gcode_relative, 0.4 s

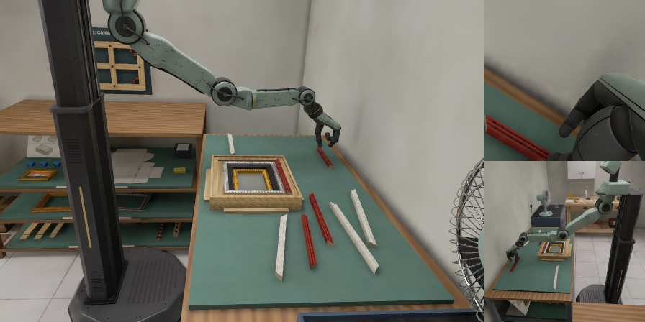R 888 89 83, 3 9 -100, 100 -6 3, 13, tips 19 33 149, 20 79 150, 8 52 89, -13 49 79. Base. Camera 345 -1307 614, 11 91 -40, 99 -10 4

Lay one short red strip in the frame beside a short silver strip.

G91 G1 X-0.6 Y-7.3 Z-30.0 A0.0 B0.0 C0.0 S12.5
